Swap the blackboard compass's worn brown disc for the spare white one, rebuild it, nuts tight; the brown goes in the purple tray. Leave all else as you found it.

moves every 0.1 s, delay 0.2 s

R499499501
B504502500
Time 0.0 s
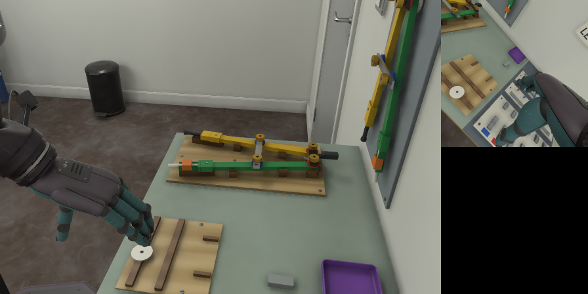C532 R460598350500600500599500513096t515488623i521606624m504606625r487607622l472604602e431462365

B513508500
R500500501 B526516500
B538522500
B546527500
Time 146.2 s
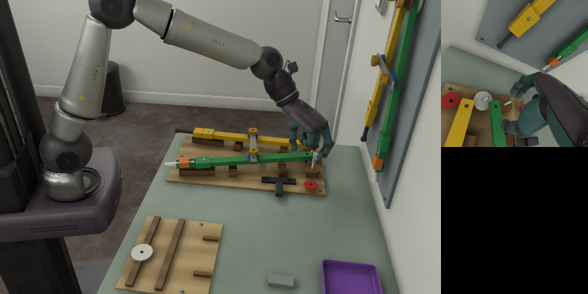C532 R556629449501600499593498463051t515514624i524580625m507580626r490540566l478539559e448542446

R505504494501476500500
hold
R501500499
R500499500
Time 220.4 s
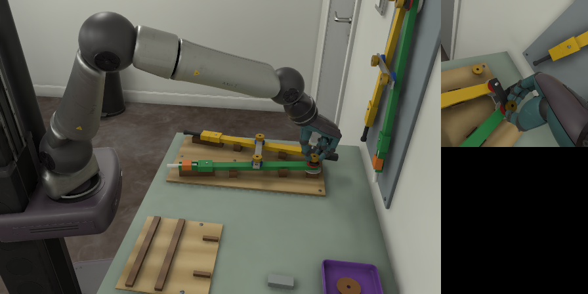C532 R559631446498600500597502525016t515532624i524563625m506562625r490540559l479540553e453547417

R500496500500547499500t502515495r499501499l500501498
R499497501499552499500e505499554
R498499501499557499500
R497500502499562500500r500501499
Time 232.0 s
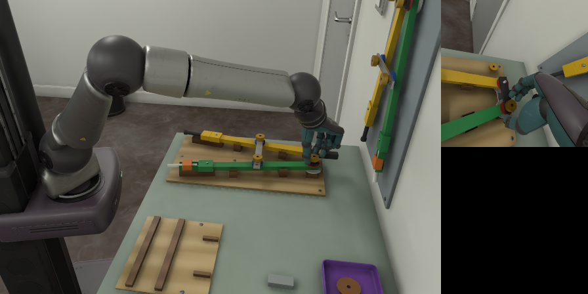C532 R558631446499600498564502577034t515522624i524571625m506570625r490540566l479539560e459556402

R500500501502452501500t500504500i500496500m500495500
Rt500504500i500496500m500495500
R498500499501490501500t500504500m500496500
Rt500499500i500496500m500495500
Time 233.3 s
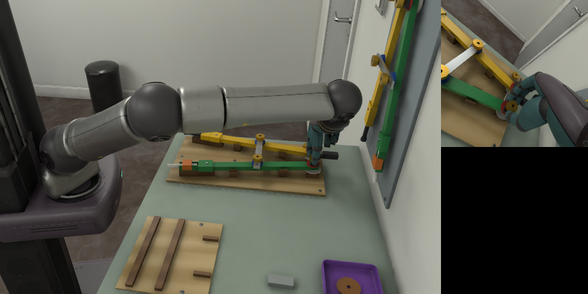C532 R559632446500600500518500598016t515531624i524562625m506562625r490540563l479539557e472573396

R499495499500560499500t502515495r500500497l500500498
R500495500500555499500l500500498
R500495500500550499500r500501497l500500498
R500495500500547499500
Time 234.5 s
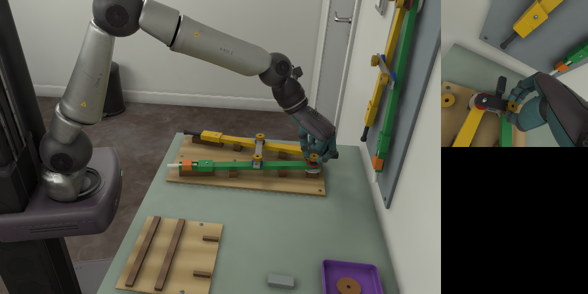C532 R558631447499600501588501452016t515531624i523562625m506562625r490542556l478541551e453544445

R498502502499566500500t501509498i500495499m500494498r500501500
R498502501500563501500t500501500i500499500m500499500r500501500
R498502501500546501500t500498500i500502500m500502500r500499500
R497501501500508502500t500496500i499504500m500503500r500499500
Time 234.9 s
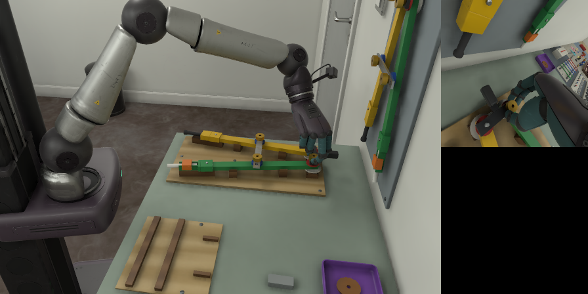C532 R559631447501600500529500404016t515531624i523562625m506562625r490542556l478542551e463553458

R497500501500470501500t500492500i499507500m500508499r500499501l500499501
R497498501501443501500i500508500m500508499r500498503l500499503e460459479
R498497499501432501500t500496500m500506499r500499506
R500497497500427501500i500502500m500501500l501499506
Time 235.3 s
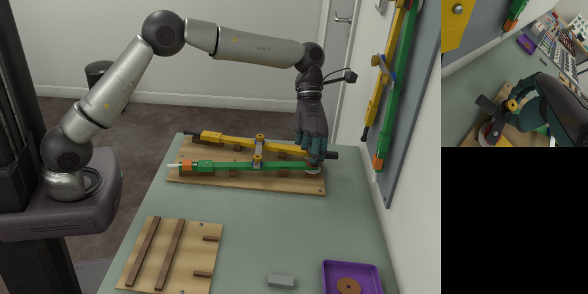C532 R558631447500600500507500400025t515527624i523567625m506567626r490542556l478541551e468559461

R501496496500428500500r500500503l501500504
R501496496500433499500i500499500r500500502l500500502
R501496497500439498500r500500502l500500502
R500497497501444498500r500500502
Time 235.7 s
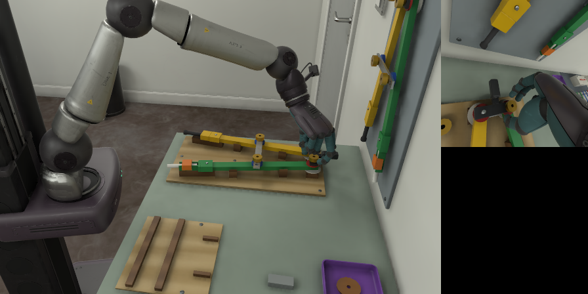C532 R558631447498600500577502436034t515523624i523572625m506572625r490540562l478540556e455545449

R499497498501446499500r500500502
R499497497501447499500r500500502l501500501e505514427
R499498497501446499500
R499500496501443499500
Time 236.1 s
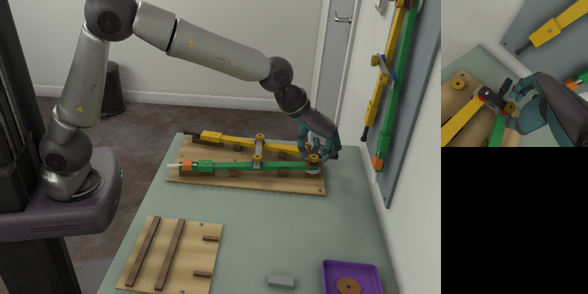C532 R559630446498600500600502500034t515523624i523571625m506571625r490540564l478540558e451543431

R499502496502438499500l500499501
R498503497502433499500
R498503499503430499500t500504500i500495500m501495500
R499502501502431500500m501496500
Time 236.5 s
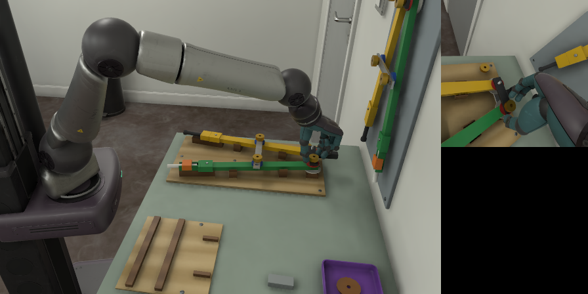C532 R558631446498600498579503561034t515523624i523571625m506571625r490540566l479540559e457553406

R500501502502440500500t500504500i500495500m500496500
R500500501501461500500t500504500i500495500m500495500
R499500500501481500500i500495500
Rt500503500i500495500m500496500
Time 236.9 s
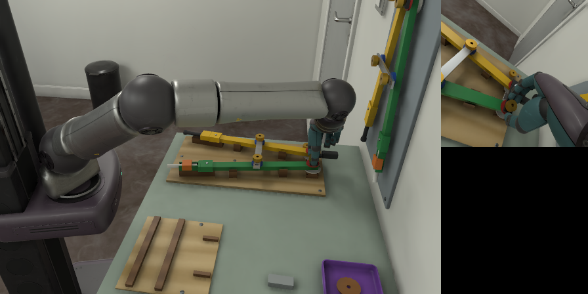C532 R559631446500600499512501599025t515526624i523566625m506567625r490540566l478539560e473574398

Rt500504500i500499500m500498500
Rt500501500m500501500
Rt500504499i500496499m500497499l500500499
R498500500500513500500t501511496i499491497m500493497r500500497l501500498
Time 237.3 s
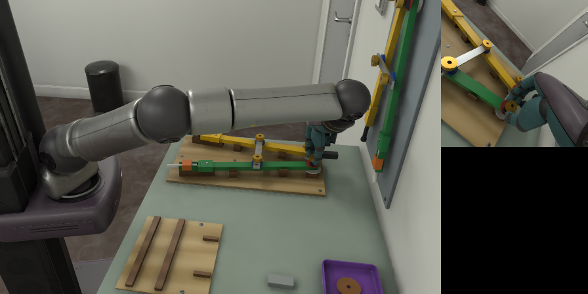C532 R559631446500600500496500600019t515529624i524563626m506563626r490540566l478539560e477578400

R498501499500531500500t502518494i498488496m499490496l501500497
R497500497500548500500t502519494r500500497e460461487
R498498497500558500500m499491496r500500497l501501497
R499497498500561500500r500500497
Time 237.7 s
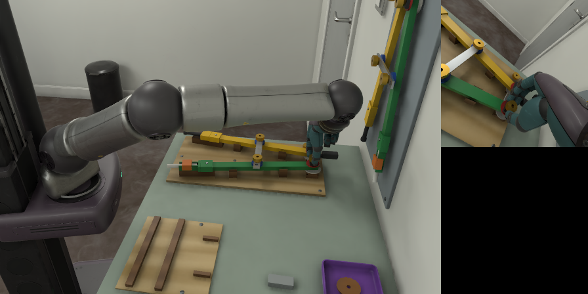C532 R558632446500600500516500599016t514531624i524561625m506562625r490540563l479539557e474574398

R500496499500561500500m500490496l501501498
R500495499500557499500r500501497l500500498
R500495500500552499500
R500495501499548499500t505517494r500501497l500500498
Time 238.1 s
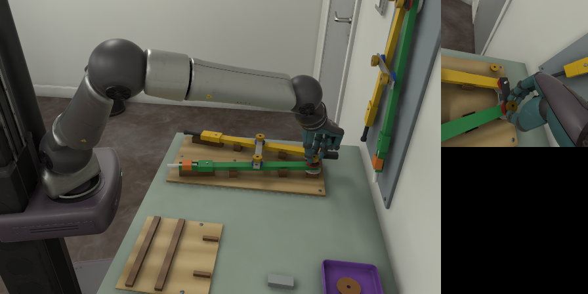C532 R558632446498600500581501559015t513531624i524561625m506562625r490540560l479540554e457553406

R500495501499545499500
R500495501499544499500
R500496501500544499500t505518494r500501499l500501499
R500497501500547499500
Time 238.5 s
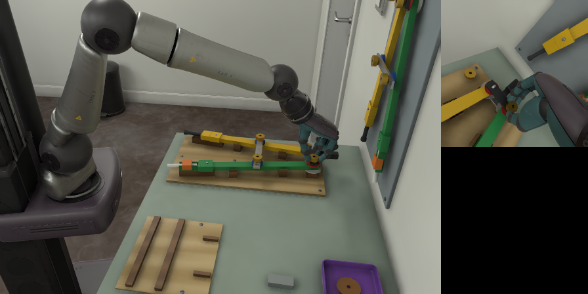C532 R559631447499600500600502508015t513531624i523560625m506562625r490541557l479540552e452544427

R500498502500552499500e507504552
R500499502499557499500t507518495i499493498m500489496r499501499l500501499
R499501502499561499500
R499502502498564500500t510518495m499488495
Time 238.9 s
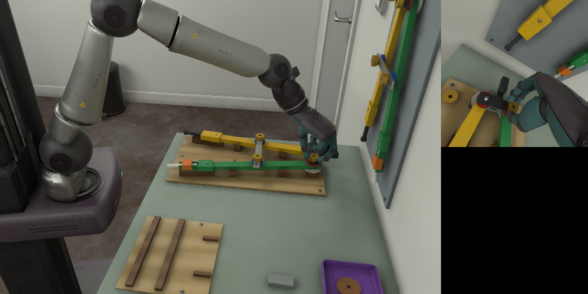C532 R559631447499600501591501459014t511532623i523559625m506563625r490542557l478541552e452543441

R499502501499565500500
R500502500499564501500
R500501498500560501500t511517494i498493497m500486494r500501500
R499501497500545501500
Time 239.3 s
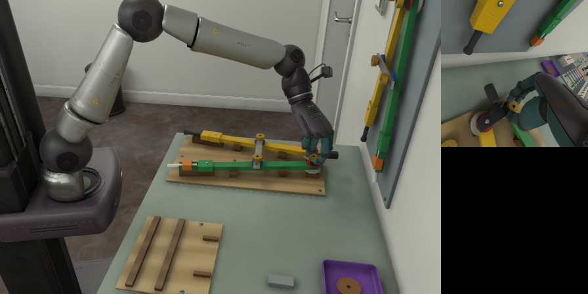C532 R559631447501600500540500408014t510533623i524559625m506564626r490542556l478542551e460551456

R497501498500526501500t505516495i498494498m500483493
Rt499511496m499482492
Rt496509497
hold
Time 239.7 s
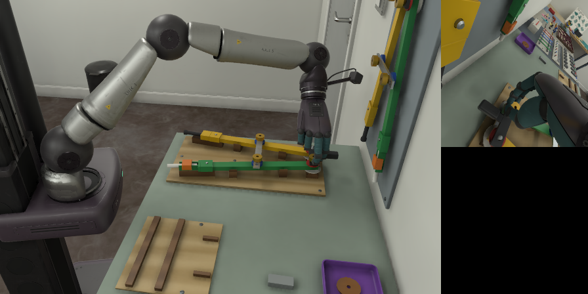C532 R560631447502600499493499400005t522539622i523554624m507564626r490543556l478542551e472563462

Rt496510496i500498499
Rt497507498i500499500m499488496
Rt499502499i500499500m500497499
Rt500499500i500502500m500501500
Rt500497500i500503500m500503500
Rt499494500i500507500m500504499r500499501l500500501
Rt495491501i500509500m499503499r500498503l500498504
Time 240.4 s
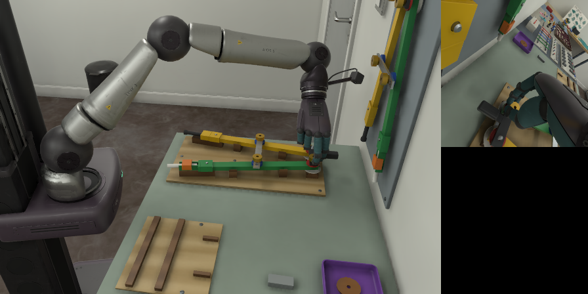C532 R560631447501600499492499400008t522538623i524555624m508565626r490543556l478542551e472563462

Rt493490501i499509500r500497505l500499503
Rt495494502i499508501m499499500r500499506l501498505
R499499499t498493501i500508501m499503500l501500503
R499491500500498501500i500505501r500500504l500500503
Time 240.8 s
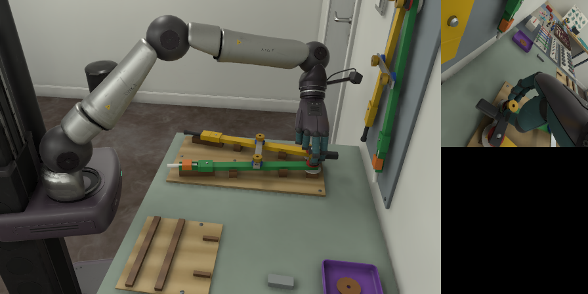C532 R559631447501600500492500400023t518529623i524565624m507569626r490541559l478540554e472563463

R500485503500492501500t500496500r500500502l500500502
R500483510500480500500r500500502
R500486516501469500500r500500502l501500501
R500491521500461500500l501500501e472472493
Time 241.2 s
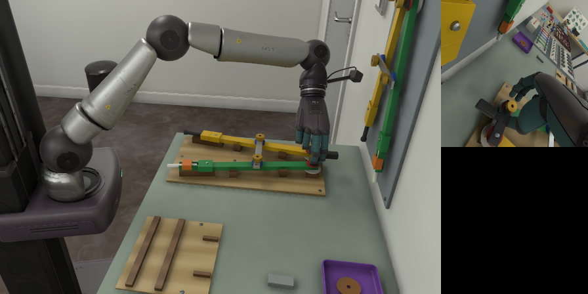C532 R559629447500600500495500400035t516522624i523573626m506572626r490541564l478540557e472563462

R500495523500458500500
R500498524500457500500
R501499524501456500500l500499501
R501499524501456499500
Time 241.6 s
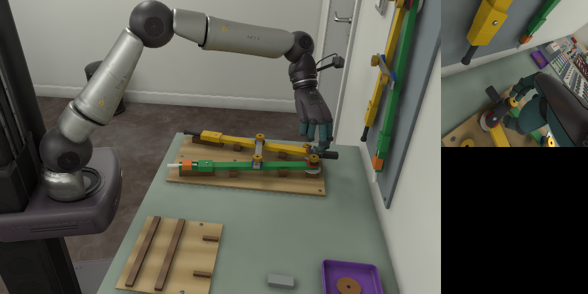C532 R560626454499600500535500406036t515521624i523573626m506572626r490541566l479540559e463554460

R500499523501457499500
R500498523500457499500
R500499523500457500500
R501499523500457500500
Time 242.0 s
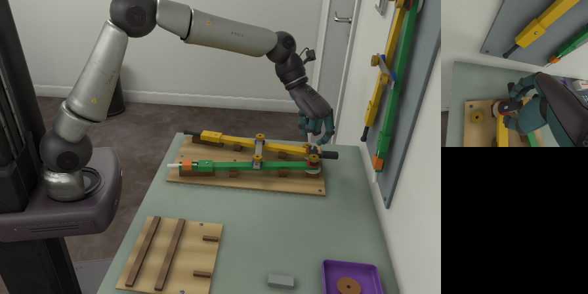C532 R560626462499600500577501436036t515521624i523573626m506572626r490540566l479539560e455547455

R501503522501458500500
R501512520501462499500
R500522516501469499500
R499527510501480500500
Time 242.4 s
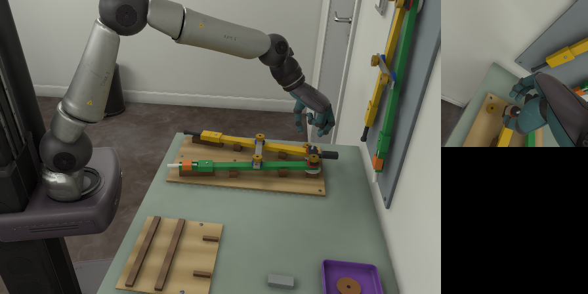C532 R560626471499600499598501482036t515521624i523573626m506572626r490540566l479539560e453545447

R499523504
R499515501
hold
hold
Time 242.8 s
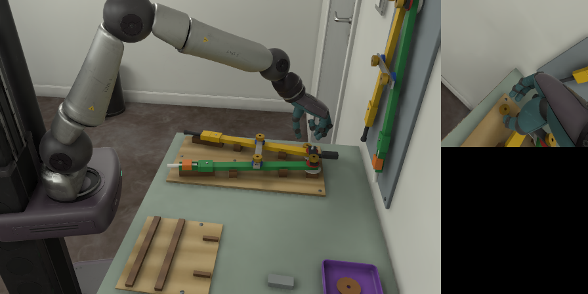C532 R560635475499600500599501511036t515521624i523573626m506572626r490540566l479539560e458547442

hold
R499505498
R500510497t500505500i500494500m500494500
R500514497
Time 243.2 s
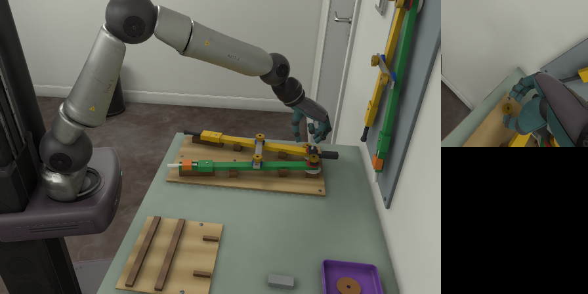C532 R560636475499600500599501511036t515521624i523573626m506572626r490540566l479539560e458547442

R500513498t499505500i500494500m500494500
R499509498t499504500i500494500m500494500
R499504499t500504500i500494500m500494500
Rt500504500i500493500m500494500
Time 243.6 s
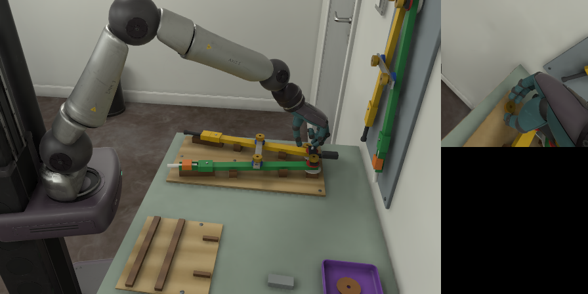C532 R561640475499600500599501511026t515526624i523567626m506566626r490540566l479539560e459548442

Rt500502500i500493500m500499500
Ri500498499m500498499
Rt501509498i500497498m500496498r500500499l500501499
Rt502515496i499495498m500493497r500500497l501500497
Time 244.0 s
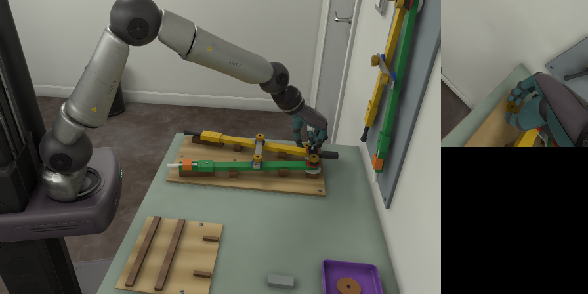C532 R561641475499600500599501511018t515528625i524561626m506561626r490540566l479539560e460548442

Ri499494498
R499495499i499493498m500493497r500500497l501501497
R499488499m500492497r500500497l501501497
R499477499500499499500t501514496
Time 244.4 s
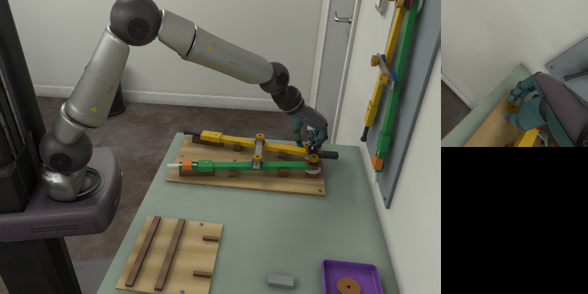C532 R561641475499600500599501511016t515530624i524560626m506561625r490540564l479539557e460548442

R500467499r500500497l500500498
R499465497500492500500r500500497l500500498
R499469493500480500500t501515496i498493498l500500498
R499479488500468500500r500501497l500501498e506507449
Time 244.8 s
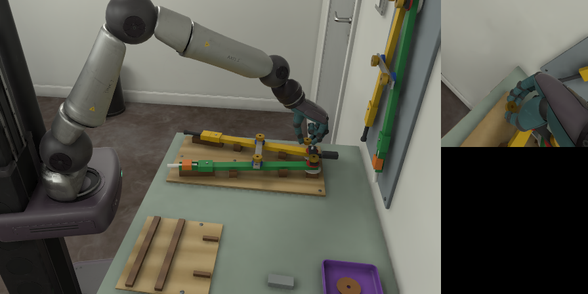C532 R561634475500600500599500512016t515530624i524560626m507561626r490540560l479540554e457546440

R500488486500462500500t502516495i498492497m499491496
R500494485501459500500t502518494i499491497l500501499
R499496485501458500500r500501499l500501499
R499498485501458500500
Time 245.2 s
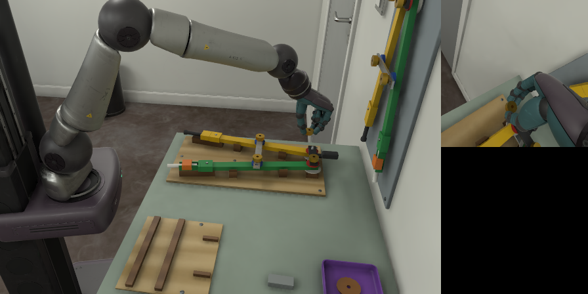C532 R560627472499600499591501541016t515530624i523560626m507561626r490541557l479541552e458548428

R499498485501458500500r500501499
R499499485501458500500
R499499485501458500500
R499500485501458500500
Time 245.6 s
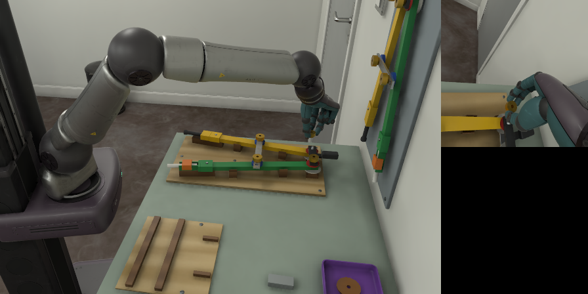C532 R560627467499600499561501579015t515530624i524560626m506561625r490542557l478542551e466558411

R499500486501458500500
R499503488501465500500
R498507493500476500500
R498508496
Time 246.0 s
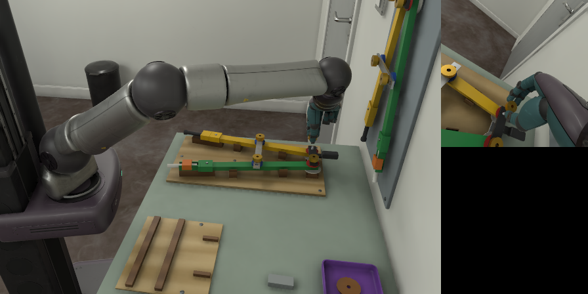C532 R561626462500600500516500599015t515530624i524560626m506561625r490542556l478542551e476571407

R498505499500495500500
hold
hold
hold
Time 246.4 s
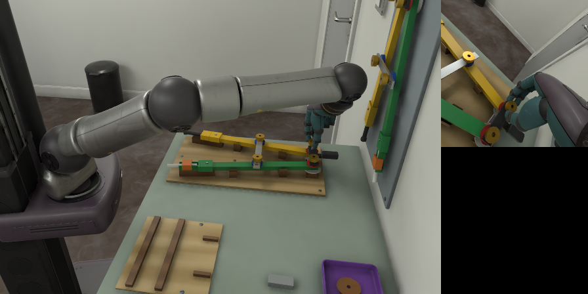C532 R561629460500600500495500600015t515530624i524560626m506561625r490542556l478542551e481577408

R500501500
R500502500
R500504500
R499504500
R499503500
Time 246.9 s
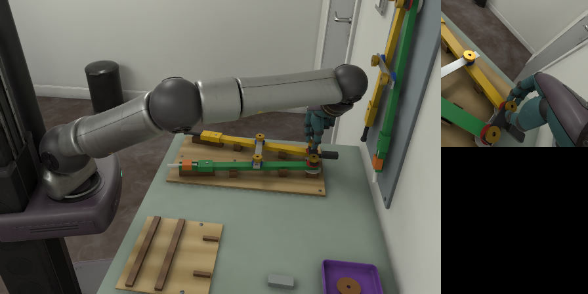C532 R561630460500600500494500600015t515530624i524560626m506561625r490542556l478542551e481578408

hold
R499500500
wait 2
R498500498499519500500
R498500496499538500500
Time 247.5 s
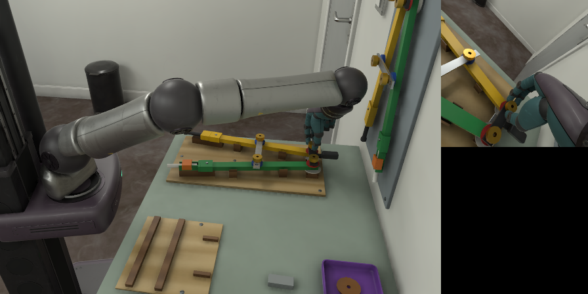C532 R561631460500600500494500600015t515530624i524560626m506561625r490542556l478542551e482578408

R498498496500555500500e455452487
R499497496500562500500e453446504
R499495497500563499500t504516495i497490496m500490496r499501499
R499494499500560499500
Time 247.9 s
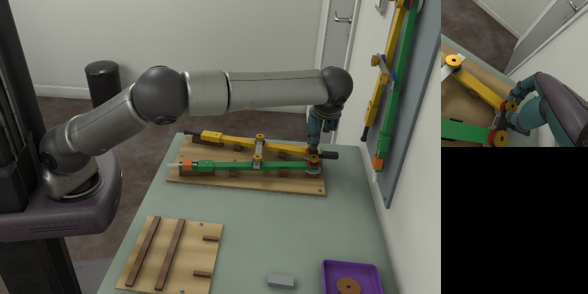C532 R561631460500600499528501596015t514531624i525560626m506561625r490542556l478542551e473569404

R499495500500554499500
R499495500500550499500
R499495500500546499500
R500495500500545499500
